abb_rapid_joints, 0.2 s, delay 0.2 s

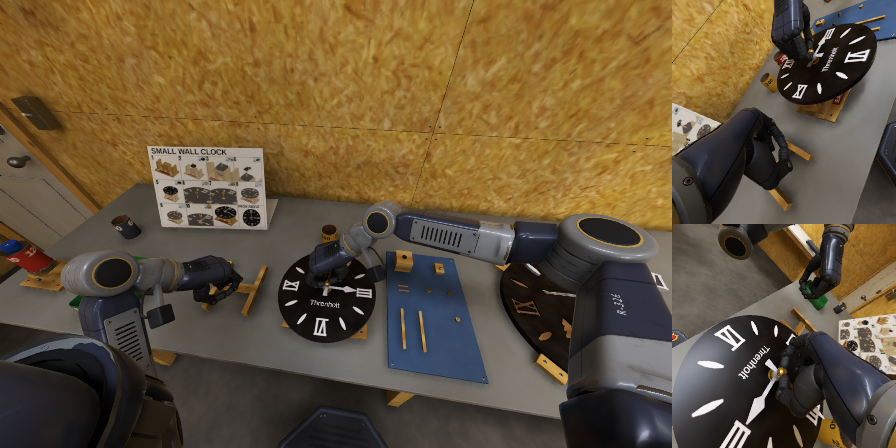R joints 17 87 -99 87 113 -50 -43, 405 81 127, 0 2 -100, -21 98 2, 1, tips 15 35 106, 22 57 108, 7 45 69, -10 42 62, -22 41 55. L joints 87 24 -46 126 61 -113 -36, 331 303 144, 0 0 -100, -82 57 0, 0, tips 17 -40 106, 19 -51 108, 7 -44 68, -10 -41 60, -22 -40 55. Torso joints 650. Base. Camera 114 13 634, 70 10 -70, 15 -99 0
T_ROB_R: MoveAbsJ [17.4,87.2,-98.9,87.2,112.8,-49.8,-42.9], vmax, fine, tool0;
T_ROB_R: g_MoveTo 1.1;
T_ROB_R: Set_thumb [14.8,34.8,106.4];
T_ROB_R: Set_index [22.5,57.0,108.0];
T_ROB_R: Set_middle [6.7,44.8,69.3];
T_ROB_R: Set_ring [-9.9,41.9,62.0];
T_ROB_R: Set_little [-22.1,40.8,55.4];
T_ROB_L: MoveAbsJ [87.0,24.4,-46.5,125.6,60.6,-112.8,-35.7], vmax, fine, tool0;
T_ROB_L: g_MoveTo 0.0;
T_ROB_L: Set_thumb [17.4,-39.6,105.8];
T_ROB_L: Set_index [19.3,-50.9,107.9];
T_ROB_L: Set_middle [6.7,-43.6,67.7];
T_ROB_L: Set_ring [-9.8,-41.1,60.4];
T_ROB_L: Set_little [-21.8,-39.8,54.7];
Set_torso [649.7];
Set_base [0.0,0.0,0.0];

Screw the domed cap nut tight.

T_ROB_R: MoveAbsJ [17.5,87.1,-99.0,87.3,112.7,-49.7,-42.9], vmax, fine, tool0;
T_ROB_R: g_MoveTo 0.0;
T_ROB_R: Set_thumb [19.3,33.4,105.3];
T_ROB_R: Set_index [18.9,57.6,106.9];
T_ROB_R: Set_middle [6.7,44.8,68.5];
T_ROB_R: Set_ring [-9.9,41.9,62.1];
T_ROB_R: Set_little [-21.9,40.8,55.5];
T_ROB_L: MoveAbsJ [87.0,24.4,-46.5,125.7,60.7,-112.8,-35.7], vmax, fine, tool0;
T_ROB_L: g_MoveTo 0.5;
T_ROB_L: Set_thumb [18.1,-41.8,105.6];
T_ROB_L: Set_index [19.7,-48.3,106.6];
T_ROB_L: Set_middle [6.7,-43.8,67.2];
T_ROB_L: Set_ring [-9.9,-41.0,60.5];
T_ROB_L: Set_little [-21.2,-40.2,54.2];
Set_base [0.0,0.1,0.0];
